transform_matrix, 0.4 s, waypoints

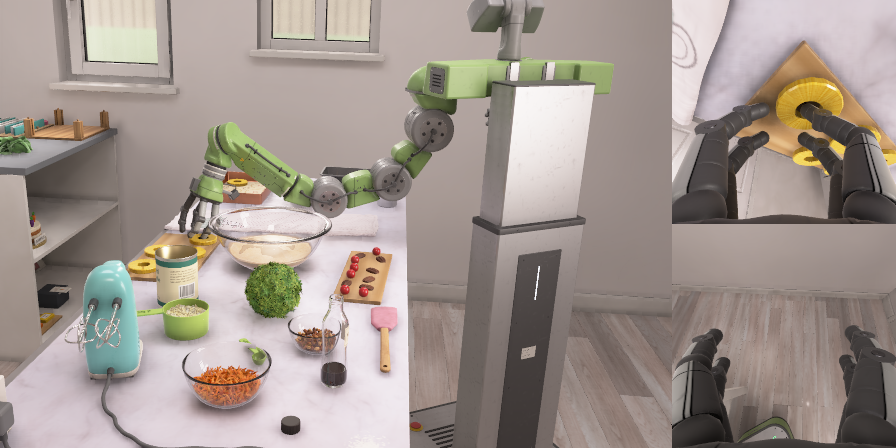R 479 -380 1150, 64 -30 -71, -42 -91 0, 126, tips 18 -74 147, 18 74 147, -18 74 147, -18 -74 147. L 236 789 942, -7 37 -92, -98 -18 0, 32, tips 18 25 146, 18 -24 146, -18 -25 147, -18 25 147. Base. Camera -1472 1184 1519, 86 -40 -30, -42 -91 3
right matrix: 0.644 -0.419 0.640 0.479 -0.296 -0.908 -0.296 -0.380 0.705 0.000 -0.709 1.150; gripper: 0.126; thumb: 0.018 -0.074 0.147; index: 0.018 0.074 0.147; middle: -0.018 0.074 0.147; ring: -0.018 -0.074 0.147
left matrix: 0.168 -0.984 -0.067 0.236 -0.909 -0.181 0.375 0.789 -0.381 -0.002 -0.925 0.942; gripper: 0.032; thumb: 0.018 0.025 0.146; index: 0.018 -0.024 0.146; middle: -0.018 -0.025 0.147; ring: -0.018 0.025 0.147
base: 0.000 0.000 0.000

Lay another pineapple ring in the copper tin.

right matrix: 0.644 -0.419 0.641 0.479 -0.296 -0.908 -0.296 -0.380 0.706 0.001 -0.709 1.150
left matrix: 0.167 -0.984 -0.069 0.236 -0.911 -0.181 0.372 0.790 -0.378 0.001 -0.926 0.942; gripper: 0.013; thumb: 0.018 0.017 0.146; index: 0.018 -0.016 0.146; middle: -0.018 -0.016 0.147; ring: -0.018 0.016 0.147
